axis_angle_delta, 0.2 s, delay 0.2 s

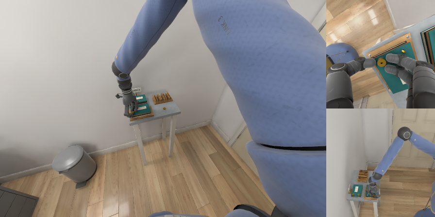R 748 133 45, 0 0 -100, 94 -33 0, 22, tips 0 -23 159, 15 22 160, -15 22 160. Base. Camera 141 -13 588, 75 -10 -65, -13 -99 0

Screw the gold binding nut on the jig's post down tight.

position: 0.0 0.0 0.0; rotation: 0.00 0.06 -1.00 0.1; gripper: 1.0; thumb: 0.0 0.3 0.0; index: 0.0 -0.9 0.0; middle: 0.0 -0.9 0.0
base: 0.0 0.0 0.0
